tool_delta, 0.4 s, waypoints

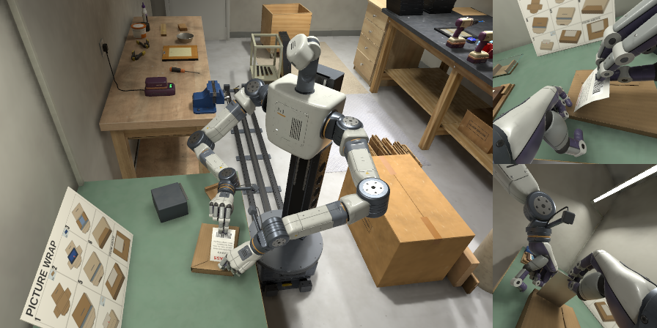R -44 906 733, -9 58 -81, -7 -82 -57, 0, tips 15 42 124, 24 53 125, 7 53 124, -10 42 56, -22 41 51. L -1 996 669, -10 95 30, 87 -7 49, 31, tips 16 -16 107, 16 -79 107, 6 -44 74, -10 -41 66, -21 -39 60. Camera 1900, 2 64 77, 100 -4 0

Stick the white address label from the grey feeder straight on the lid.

R499465495510500500500t501515494i498494497m499493497r500500500l501500501 L499500503499500500502t500501500i499496502m500500500r500500500l501500500
